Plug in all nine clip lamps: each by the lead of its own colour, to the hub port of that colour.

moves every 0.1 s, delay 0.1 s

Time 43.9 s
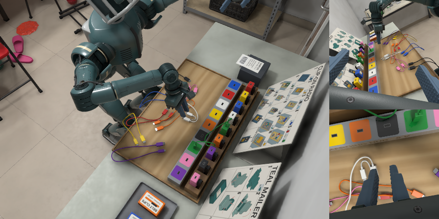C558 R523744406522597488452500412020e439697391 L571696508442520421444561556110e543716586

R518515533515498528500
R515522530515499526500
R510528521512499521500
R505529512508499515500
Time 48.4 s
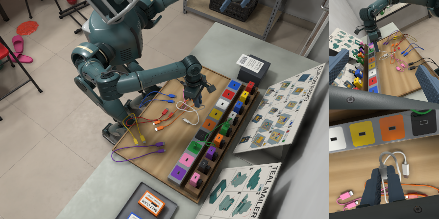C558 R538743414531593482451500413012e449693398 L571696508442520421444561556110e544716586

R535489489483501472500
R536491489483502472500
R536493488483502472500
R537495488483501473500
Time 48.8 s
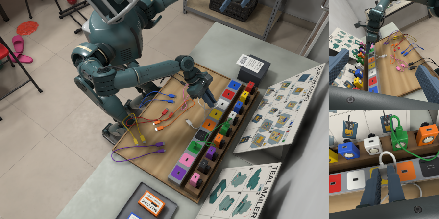C558 R552738410562569463449499414012e449691399 L571696508442520421444561556110e543716586

R534499487485501476500
R529503485487501480500
R521505487492501487500
R513505491496500494500
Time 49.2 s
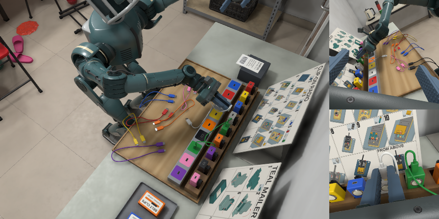C558 R568738404581531450448500415012e458700400 L571696508442520421444561556110e543716586

R506503495
R502502498
hold
hold
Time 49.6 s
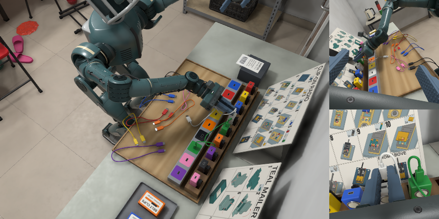C558 R570739402582528450448500415012e459702400 L571696508442520421444561556110e543716586

hold
hold
hold
hold
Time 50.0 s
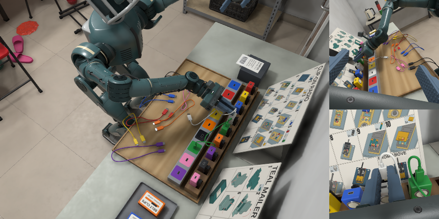C558 R570739402582528450448500415012e459702400 L571696508442520421444561556110e543716586

hold
hold
hold
hold
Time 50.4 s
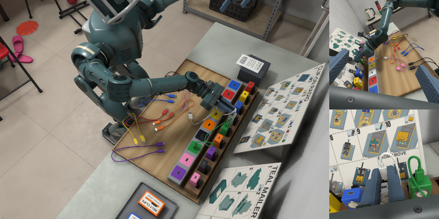C558 R570739402582528450448500415012e459701400 L571696508442520421444561556110e543716586

hold
hold
hold
hold
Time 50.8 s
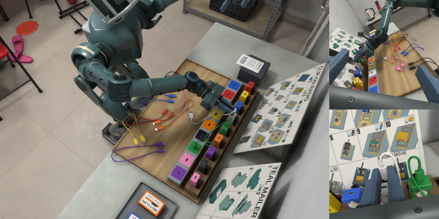C558 R570739402582528450448500415012e459701400 L571696508442520421444561556110e543716586

hold
hold
hold
hold
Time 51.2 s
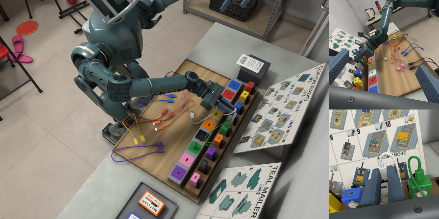C558 R570739402582528450448500415012e459701400 L571696508442520421444561556110e543716586

hold
hold
hold
hold
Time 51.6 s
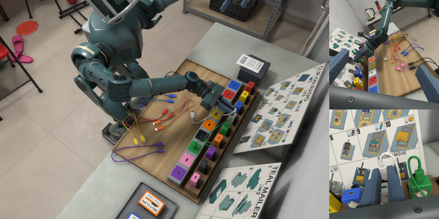C558 R570739402582528450448500415012e459701400 L571696508442520421444561556110e543716586

R501503504e503498503
R501506507501500499500
R501507506
R501507502
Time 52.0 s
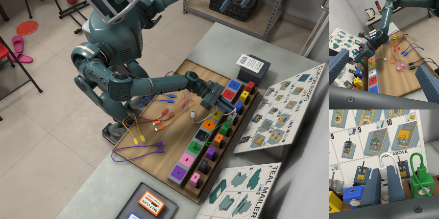C558 R571741404582528450448501415012e461702401 L571696508442520421444561556110e543716586

R500506500
R500507500
R500510500
R500513500
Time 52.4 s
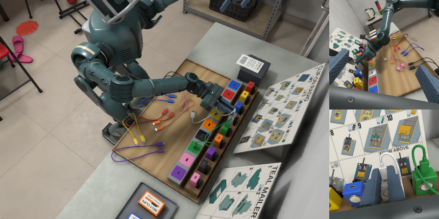C558 R571743404582527450448501415012e462704400 L571696508442520421444561556110e543716586

R500515500
R500514500
R500509500501500503500
R500505500
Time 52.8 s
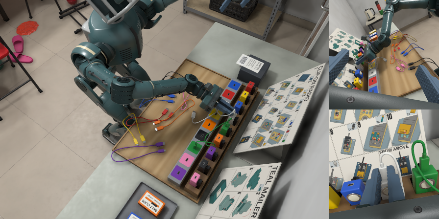C558 R571744404583525449448501415012e462705400 L571696508442520421444561556110e543716586

R500502500e500495503
R500500500
hold
hold
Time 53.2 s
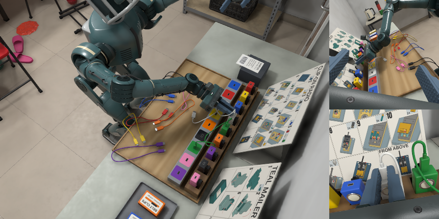C558 R571744404582528450448500415012e462703401 L571696508442520421444561556110e543716586

R500500500500500500512
hold
hold
hold
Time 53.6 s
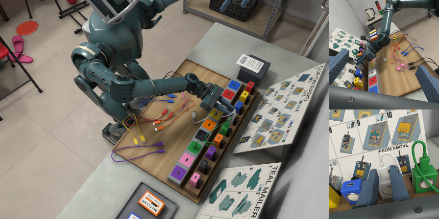C558 R571745404582528450448500415024e462703401 L571696508442520421444561556110e543716586

R496498502
R489497507
R478495514
R465492522e483486495
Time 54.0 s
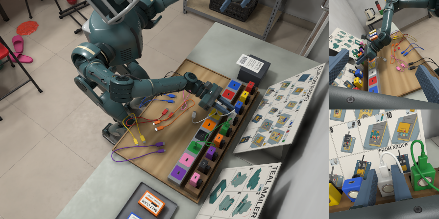C558 R567744406582528450447500415024e459702399 L571696508442520421444561556110e544716586

R462492522503504504500e486481501
R470497514508512512500e497480510
R478502507513517517500e505483515
R482503504515519519500
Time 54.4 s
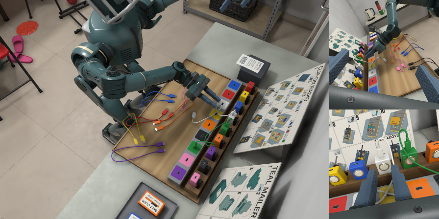C558 R554741413575537445441500419024e455695401 L571696508442520421444561556110e543716586

R484503502517520519500
R485502502518520517500
R485503503520519516500
R486502503521519514500
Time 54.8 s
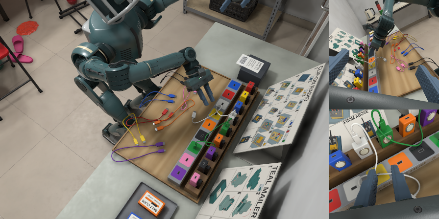C558 R545742414538571441418498443024e461693407 L571696508442520421444561556110e544716586

R487502501521519513500
R488502501522519512500
R489501500523519510500
R490500499523519508500
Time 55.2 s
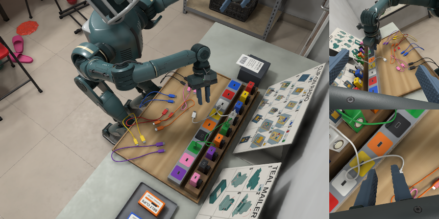C558 R540743415507592463405495468024e466697409 L571696508442520421444561556110e543716586

R491501499523520506500
R492503500524520505500
R494506501524519503500
R496508501524519501500
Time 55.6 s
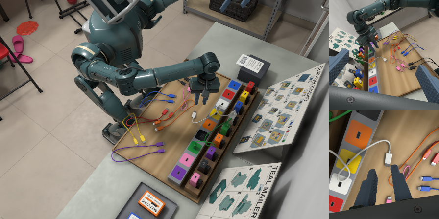C558 R536743415492600499400492495024e467703406 L571696508442520421444561556110e543716586

R497510502524519499500
R499514503522518498500
R500521502516513498500
R500529501508506499500
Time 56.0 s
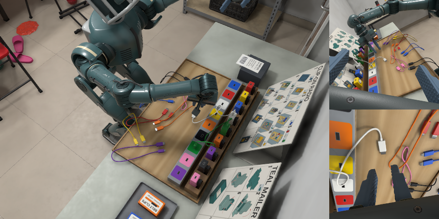C558 R535749416497594535403489520024e462712397 L571696508442520421444561556110e543716586

R500529500
R500520500
R500510500
R500504500
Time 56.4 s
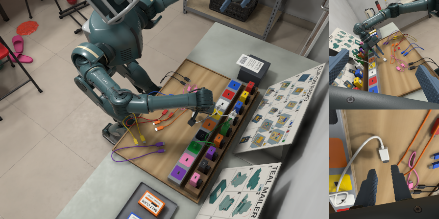C558 R535759416498592539403489522024e461717395 L571696508442520421444561556110e543716586

hold
hold
R500500500
R498502500
R494506500500501500500
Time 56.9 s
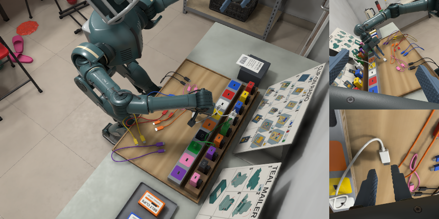C558 R535760416498592539403489522024e461717395 L571696508442520421444561556110e543716586

R493511500500502499500
R495517500500502499500
R498517500
R499512500
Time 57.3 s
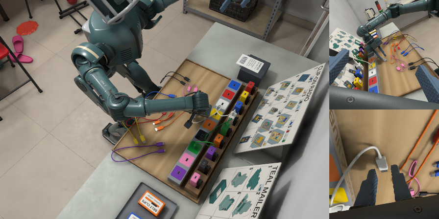C558 R533766416500592539404490525024e457720392 L571696508442520421444561556110e543716586

R500506500
R500502500
hold
hold
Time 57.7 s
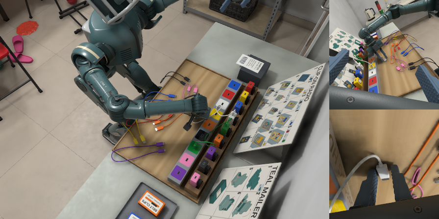C558 R533768416500592539404490525024e457720392 L571696508442520421444561556110e543716586

R500500500500500500476
hold
hold
hold
hold
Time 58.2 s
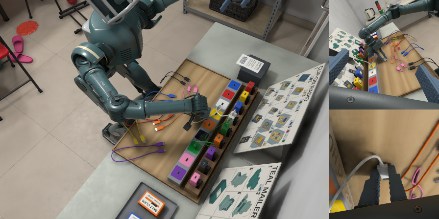C558 R533768416500592539404490525015e457720392 L571696508442520421444561556110e543716586

hold
R500496500
R500490500
R501484500496497500500
R501480501490491502500
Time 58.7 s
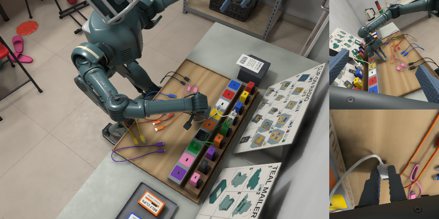C558 R533764416499593536403490523015e458718392 L571696508442520421444561556110e544716586

R504481503483486503500
R507486506478482502500
R509491507476479500500e518477523
R511494507475479499500
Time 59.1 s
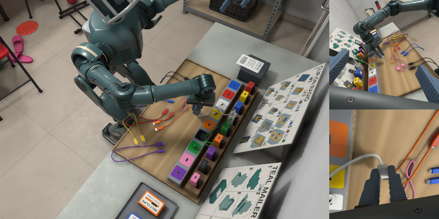C558 R535758419492600505400492499015e465708402 L571696508442520421444561556110e543716586

R512495507475479497500
R513496508476479495500
R513496508477479492500
R514496508478479491500
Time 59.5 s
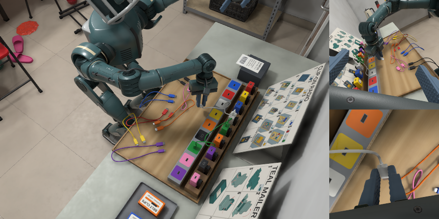C558 R541756422505594467405495470015e469701409 L571696508442520421444561556110e543716586

R515495508478479489500
R517495509479479488500
R518495510480479486500
R519495510481479485500
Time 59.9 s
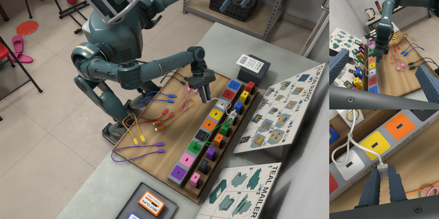C558 R548754426536575445419497442015e468696412 L571696508442520421444561556110e543716586

R521495508483480483500
R524496504484480482500
R523497500486481483500e498502496
R520498497489484485500
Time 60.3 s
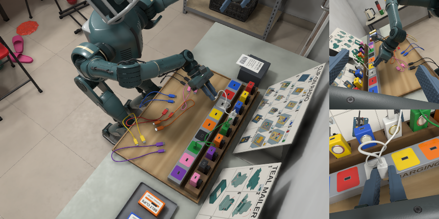C558 R556753428566551445437499422015e468696412 L571696508442520421444561556110e543716586

R516498495493489489500
R513501494497495495500
R509501495
hold
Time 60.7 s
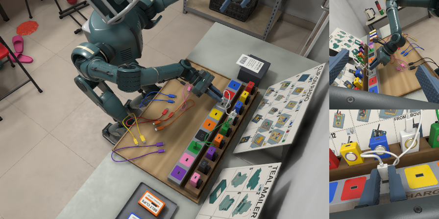C558 R564752426579537452448500415015e468699409 L571696508442520421444561556110e543716586

hold
hold
R501503501499499500500
R502505503
R501506503499499500500
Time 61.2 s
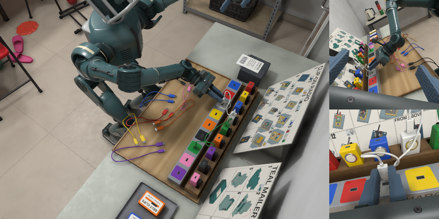C558 R564753426579537452448499414015e468699409 L571696508442520421444561556110e543716586

R500506501
R500507500
R500507500
R500510500
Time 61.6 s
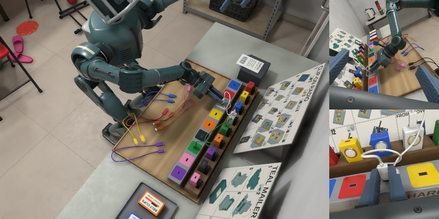C558 R564756427580536452449499414015e469701409 L571696508442520421444561556110e543716586

R500515500e504505502
R500517499501500502500
R500519499
R500511499
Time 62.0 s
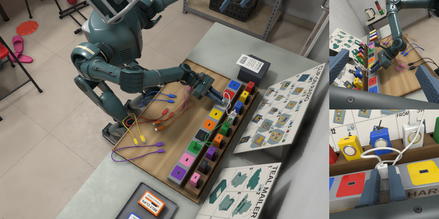C558 R564758427581534452449499414015e470702410 L571696508442520421444561556110e543716586

R500505499
R500502499
R500499499
hold
